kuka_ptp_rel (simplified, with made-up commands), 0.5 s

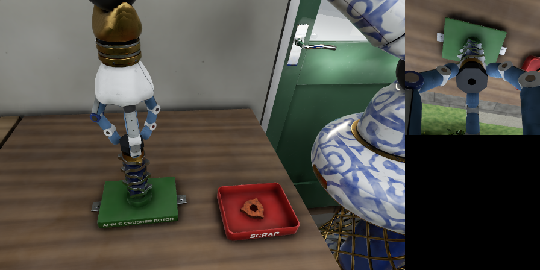R joints 30 55 60 74 -47 76 -134, 620 14 182, 0 1 -100, -95 30 0, 42, tips 0 -29 146, 25 14 146, -24 14 147. Torso joints 569. Base. Camera 562 390 478, -15 -78 -61, -99 14 6

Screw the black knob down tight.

PTP_REL {A1 -0.56, A2 -0.97, A3 -1.79, A4 0.15, A5 1.59, A6 -0.90, A7 8.38}
GRIP(22.1)
SET_thumb({thumb_x 0.0, thumb_y 10.8, thumb_z -4.6})
SET_index({index_x -14.1, index_y -7.8, index_z -6.5})
SET_middle({middle_x 14.5, middle_y -8.6, middle_z -7.3})
